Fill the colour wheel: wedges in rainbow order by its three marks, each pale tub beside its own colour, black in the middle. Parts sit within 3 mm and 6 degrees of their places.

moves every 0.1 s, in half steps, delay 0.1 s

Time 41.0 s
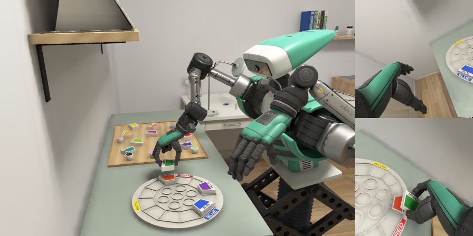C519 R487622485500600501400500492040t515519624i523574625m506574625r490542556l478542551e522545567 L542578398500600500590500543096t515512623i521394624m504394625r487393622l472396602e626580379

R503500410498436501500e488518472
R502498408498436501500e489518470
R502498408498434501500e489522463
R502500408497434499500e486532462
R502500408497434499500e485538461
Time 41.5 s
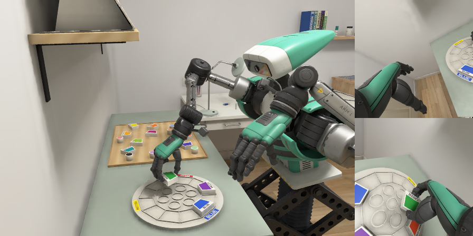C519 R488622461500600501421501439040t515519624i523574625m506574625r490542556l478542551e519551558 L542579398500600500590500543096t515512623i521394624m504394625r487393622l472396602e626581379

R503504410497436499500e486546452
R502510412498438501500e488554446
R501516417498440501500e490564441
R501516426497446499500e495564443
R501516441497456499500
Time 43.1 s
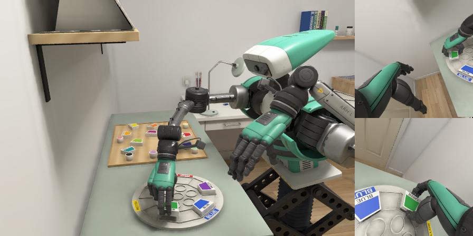C519 R489631433500600500480500402040t515519624i523574625m506574625r490542556l478542551e516578537 L542579398500600500590500543096t515512623i521394624m504394625r487393622l472396602e626580379

R498520501e500524500
R500512500e500514500
hold
hold
R500504500t501522495i500488498m500489497r500501500
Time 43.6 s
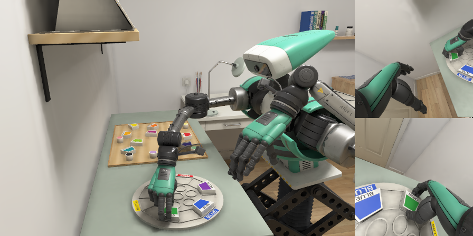C519 R489635433500600500480500402040t515519624i523574625m506574625r490542556l478542551e516581537 L542578398500600500590500543096t515512623i521394624m504394625r487393622l472396602e626580379

R501506502t500508499i500496499m500496499
Rt500499500i500501500m500501500r500499500
R501504502t500499500i499501500m500501500r500499500
R500498500t500498500i499502500m500501500
R500486500t500498500i500502500m500502500
R500468500t500494500i500505500m500506500r500500501l500499501
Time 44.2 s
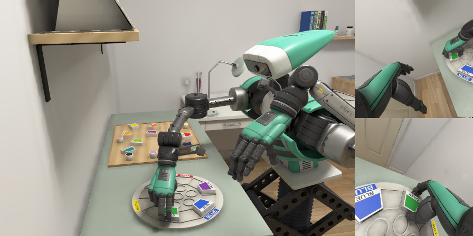C519 R489635433500600500480500402046t515516624i523577625m506576625r490542556l478542551e516581537 L542579398500600500590500543096t515512623i521394624m504394625r487393622l472396602e626580379

R500454504i500505500r500498503
R496450517t500497500i500504500r500499506l501498505
R490454533l501499504
R482460555r500500503l501498504
R476468576r500500502l501499503e489484570
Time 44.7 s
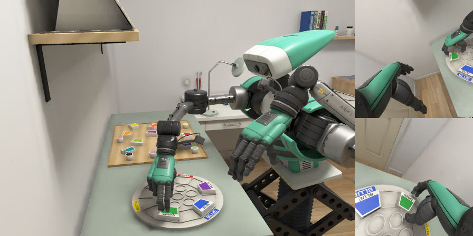C519 R488625436500600500480500402056t515511624i523582625m506582625r490540562l479540555e515577541 L542579398500600500590500543096t515512623i521394624m504394625r487393622l472396602e626580379

R467480601500498500500r500500502e489490592
R462490619r500500502l500500502e495500605
R460500630r500500502e501510608
R460500630502498499500r500500502l500500501e510510605
R460502630l500500501e516512598
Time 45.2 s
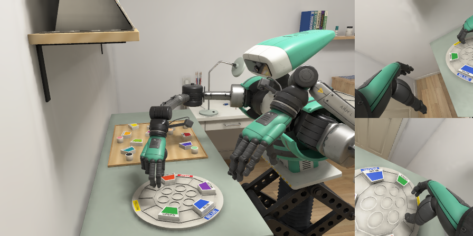C519 R480621461499600499481499402056t515511624i523582625m506582625r490540565l479539558e514576564 L542578398500600500590500543096t515512623i521394624m504394625r487393622l472396602e626580379

R460500630e519512590
R458500631501498497500e526512587
R458500631e529510579
R457500629500498500500e529508568
R459502628e531508563
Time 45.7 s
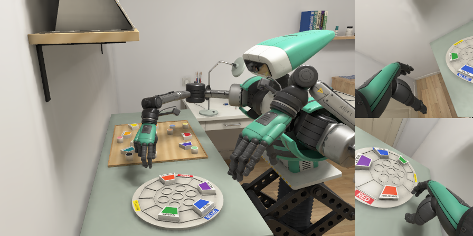C519 R470621494500600500482500402056t515511624i523582625m506582625r490540566l479539559e519578587 L541578398500600500590500543096t515512623i521394624m504394625r487393622l472396602e626580379

R459500628500498500500e530506555
R460500630e529504547
R460500630502498499500
R459498628
R459500628502498499500
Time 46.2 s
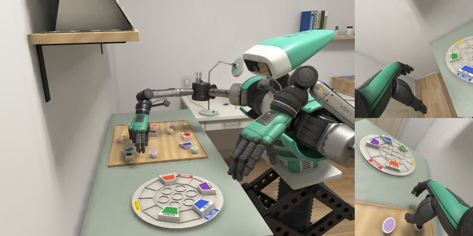C519 R459621527500600500484499401056t515511624i523582625m506582625r490540566l479539559e527580601 L542578398500600500590500543096t515512623i521394624m504394625r487393622l472396602e626580379

R459500628
R459504628500498500500e505496507
R460510626e497494497
R465514611
R473518590502498499500
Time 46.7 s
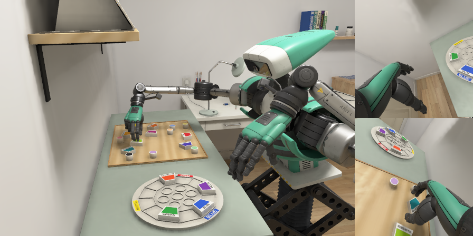C519 R448622563500600499485499401056t515511624i523582625m506582625r490540566l479539559e529581603 L542579398500600500590500543096t515512623i521394624m504394625r487393622l472396602e626580379

R480522565
R485522546
R493516525
hold
hold
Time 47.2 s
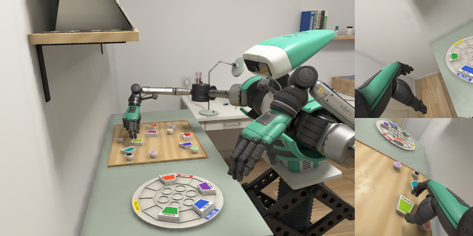C519 R444627576500600500486500401056t515511624i523582625m506582625r490540566l479539559e526582599 L541578398500600500590500543096t515512623i521394624m504394625r487393622l472396602e626580379

hold
R498510501
R498522501
R500534500
R500536500
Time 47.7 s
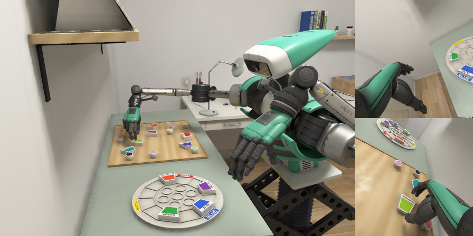C519 R444630576500600500486500401056t515511624i523582625m506582625r490540566l479539559e526583599 L542579398500600500590500543096t515512623i521394624m504394625r487393622l472396602e626580379

R500530500
R500522500
R500512500
hold
hold
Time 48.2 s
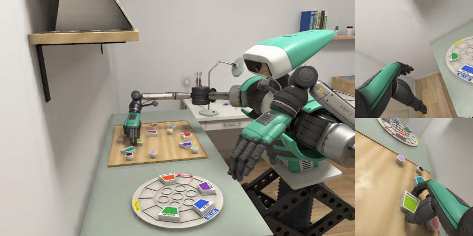C519 R444636576500600500486500401056t515511624i523582625m506582625r490540566l479539559e526586599 L542578398500600500590500543096t515512623i521394624m504394625r487393622l472396602e626580379

hold
Rt500505500i501495500m500495500
hold
Rt500505500i500495500m500495500
Rt500504500i500495500m500495500
Rt500504500i500495500m500495500
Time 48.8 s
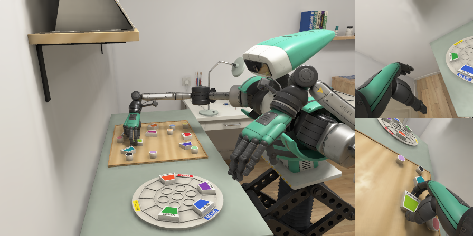C519 R444636576500600500486500401045t515516624i524576625m506576625r490540566l479539559e526585599 L542578398500600500590500543096t515512623i521394624m504394625r487393622l472396602e626580379

Rt500499500i500495500m500499500
Rt501510499m500496499r500500499l500501499
Rt502522495i499492498m500492497r500500497l501501498
Rt503531492i498488497m499487496l501501497
Rt502528493i498487497r500500497
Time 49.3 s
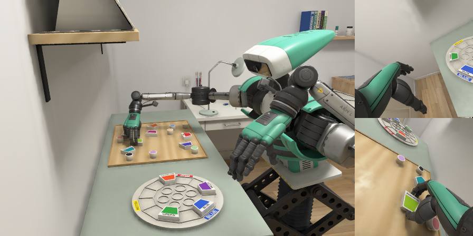C519 R444636576500600500486500401041t515518624i524574625m507574625r490540564l479539558e526585599 L542578398500600500590500543096t515512623i521394624m504394625r487393622l472396602e626580379

R500488500t502529493i498484497m499485496r500500497l500500498
R500472500r500500497l500500498
R502458490501502502500t502529492r500500497l500500498
R508454477500504500500e510480518
R512452456500506500500r500501497l500501498e513480520
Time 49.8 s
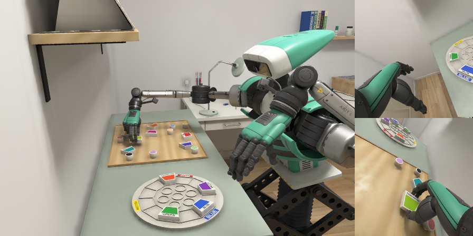C519 R445629574500600500484500401040t515519624i523574626m506574625r490540560l479540554e527583601 L541579398500600500590500543096t515512623i521394624m504394625r487393622l472396602e626580379

R516454435500508500500e513482520
R521462411500510500500
R527480391500512500500r499501498l500501498
R532492376498514501500
R532500371498516501500e499498498
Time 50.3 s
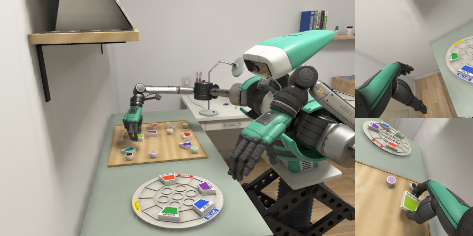C519 R450622551500600501475501403040t515519624i523574626m506574625r490542556l478542551e530581604 L542578398500600500590500543096t515512623i521394624m504394625r487393622l472396602e626580379

R532498371497516499500e491492489
R532498371499516498500
R532500371500516500500
R530498372498516501500
R533498373498516501500e471488453
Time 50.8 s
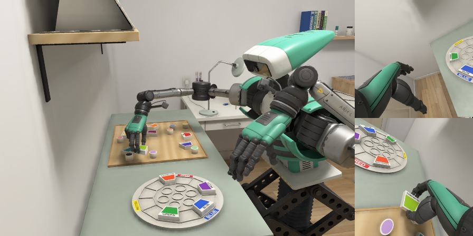C519 R457622521500600501463501407040t515519624i523574626m506574625r490542556l478542551e527580600 L541579398500600500590500543096t515512623i521394624m504394625r487393622l472396602e626580379

R533498373500516500500e467482442
R532496371500516500500e468480435
R532502371500516500500e466486425
R530496372498516501500e470484419
R531502374500516500500e473486411
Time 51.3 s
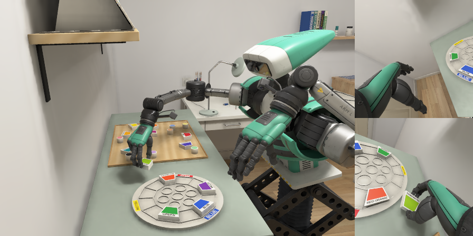C519 R466623486500600501450501414040t515519624i523574626m506574625r490542556l478542551e517575581 L542579398500600500590500543096t515512623i521394624m504394625r487393622l472396602e626580379

R531496374498516501500e478484403
R533500373498516501500e485488398
R532502376498516501500e492490395
R530512383500516500500t501529492i499485496r500501500e499496392
R526516398500514500500e506502402
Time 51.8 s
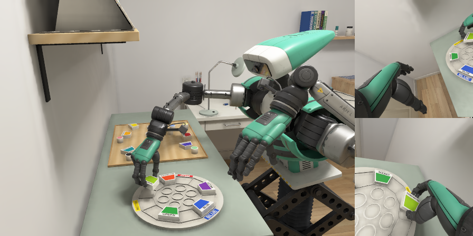C519 R473623454500600500438500421040t515519624i523574626m506574625r490542556l478542551e514573554 L542579398500600500590500543096t515512623i521394624m504394625r487393622l472396602e626580379

R521516417500510500500e510506417
R514518442498508501500e510508441
R508518464498506501500
R503516481
hold
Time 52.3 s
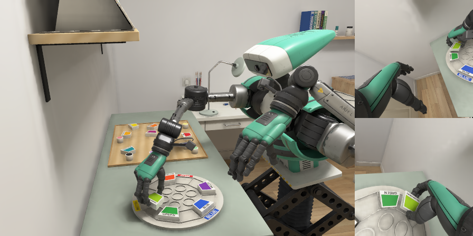C519 R477628440500600500434500425040t514519624i523573625m506574625r490543556l478542551e516574541 L542579398500600500590500543096t515512623i521394624m504394625r487393622l472396602e626580379

hold
R501498502
hold
hold
R500504500500502500500
R502510499500504500500
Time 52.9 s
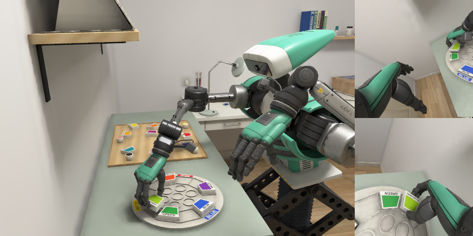C519 R477628440500600500434500425040t514519624i523573625m506574625r490543556l478542551e516574540 L542579398500600500590500543096t515512623i521394624m504394625r487393622l472396602e626580379

R502520499
R500528500501502502500
R500528500
R500522500
R501512502
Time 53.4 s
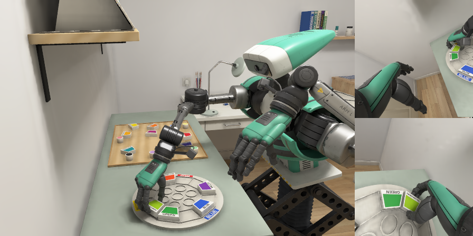C519 R477634440500600500432500427040t514519624i523573625m506574625r490543556l478542551e516577539 L542579398500600500590500543096t515512623i521394624m504394625r487393622l472396602e626580379

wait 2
R500504500t503522495i499489498m500489497
R500506500t501508499i500496499m500496499
Rt500499500i500501500m500501500
R501504502t500499500i500502500
R501498502t500499500i500502500m500502500
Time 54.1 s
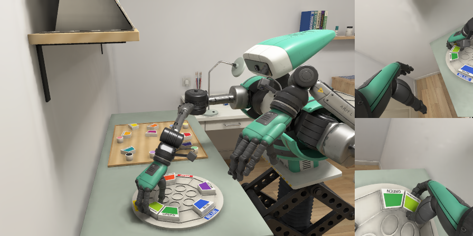C519 R477635440499600500432499427043t513517624i524574625m506574625r490543556l478542551e516578539 L542578398500600500590500543096t515512623i521394624m504394625r487393622l472396602e626580379

R500486500t500498500i500502500m500502500
R500468500t500495500i500505500m500505500r500499501l500499501
R499454503t501495500i500506500m500506500r500497503
R496450517500502500500r500498506l501498505e496474517
R492452532500504500500t501499500l501499504e494468527
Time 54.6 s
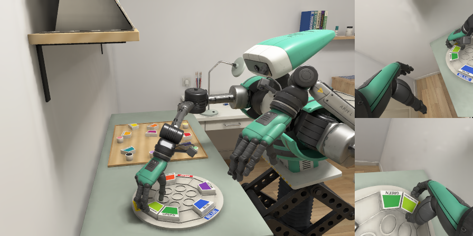C519 R477629440499600500432500427055t514511624i524581625m506581625r490540558l478541552e516574541 L542578398500600500590500543096t515512623i521394624m504394625r487393622l472396602e626580379

R484460555499508498500t501500500r500500503l501498504
R477468573500512500500r500500502l500500504
R470484598500514500500r500500502
R464492615500516500500r500500502l500500502e497490595
R460500626501518497500r500500502e503492599
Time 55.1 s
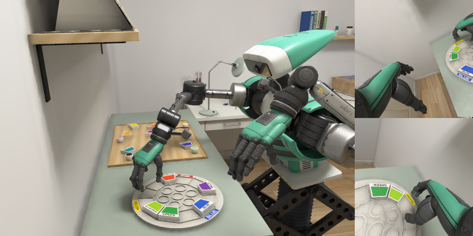C519 R472621455499600500426499432056t515511624i524582625m506582625r490540563l478539558e514570554 L542578398500600500590500543096t515512623i521394624m504394625r487393622l472396602e626580379

R461500628501520497500r500500502e510496600
R462502625502520499500e514504594
R462498625500518500500e521500591
R462498625500518500500e525502583
R463498627502518499500e529502579
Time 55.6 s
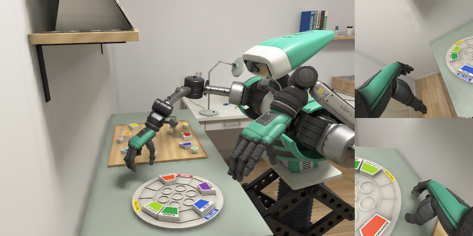C519 R463621486500600500416500445056t515511624i524582625m506582625r490540566l478539559e517570579 L541579398500600500590500543096t515512623i521394624m504394625r487393622l472396602e626580379

R462502625502520499500e531506572
R459498624500520500500e536500569
R462500625500518500500
R463500627502518499500
R462500625502518499500
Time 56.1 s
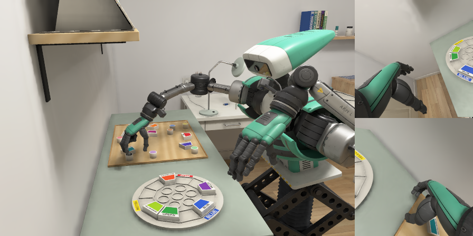C519 R452621521500600500408499461056t515511624i524582625m506582625r490540566l478539559e527571600 L542578398500600500590500543096t515512623i521394624m504394625r487393622l472396602e626580379

R462500625500520500500
R461498623500520500500e532502539
R462500625500520500500e529500533
R462498625500518500500e524502527
R463500627502518499500e525504524
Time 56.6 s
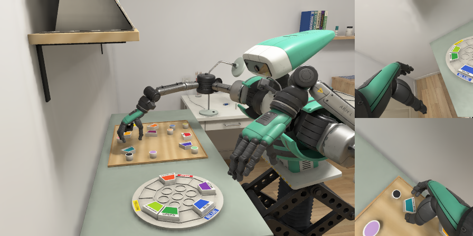C519 R442621553500600499403500478056t515511624i524582625m506582625r490540566l478539559e535573610 L542579398500600500590500543096t515512623i521394624m504394625r487393622l472396602e626580379

R462498625503518501500e515504515
R461500623501520502500e511504511
R462504625500520500500e507504506
R463508622500518500500
R468516607500516500500
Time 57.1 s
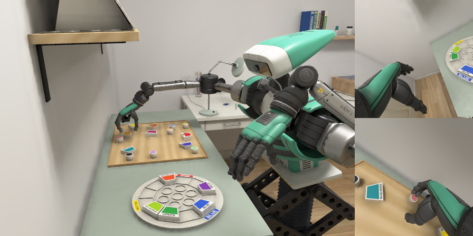C519 R433622585500600500400500494056t515511624i524582625m506582625r490540566l478539559e538574612 L542579398500600500590500543096t515512623i521394624m504394625r487393622l472396602e626580379

R472518588501514502500
R479522563503510501500
R487520545503508501500
R494514522
hold
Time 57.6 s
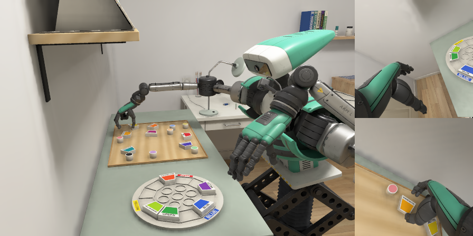C519 R427627603500600500400500504056t515511624i524582625m506582625r490540566l478539559e536576611 L542578398500600500590500543096t515512623i521394624m504394625r487393622l472396602e626580379

R500500500
hold
hold
R500512500
R501526502
R501536502
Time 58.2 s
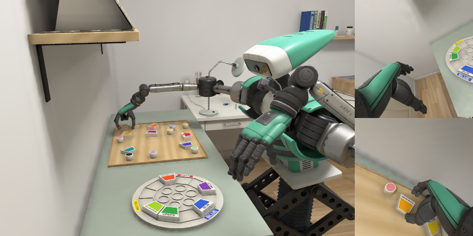C519 R427628603500600500400500504056t515511624i524582625m506582625r490540566l478539559e536577611 L542578398500600500590500543096t515512623i521394624m504394625r487393622l472396602e626580379

R500536500
R500530500
R500522500
hold
R502504499
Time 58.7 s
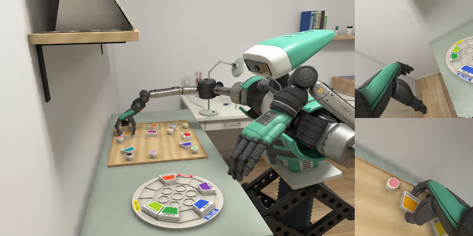C519 R427636603500600500400500504056t515511624i524582625m506582625r490540566l478539559e535580610 L542578398500600500590500543096t515512623i521394624m504394625r487393622l472396602e626580379

hold
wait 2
Rt500505500i500495500m500495500
hold
Rt500505500i500495500m500495500
Rt500504500i500495500m500495500
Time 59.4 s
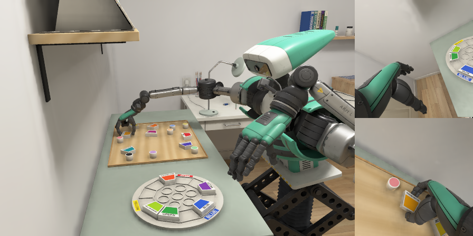C519 R427636603500600500400500504048t515515624i524578625m506578625r490540566l478539559e535580610 L542578398500600500590500543096t515512623i521394624m504394625r487393622l472396602e626580379

Rt500504500i500495500m500495500
Rt500499500i500499500m500495500
Rt501506499i500498500m500498499
Rt501518497i499493499m500494498r500500498l501501498
Rt502528493i499488497m500489496r500500497
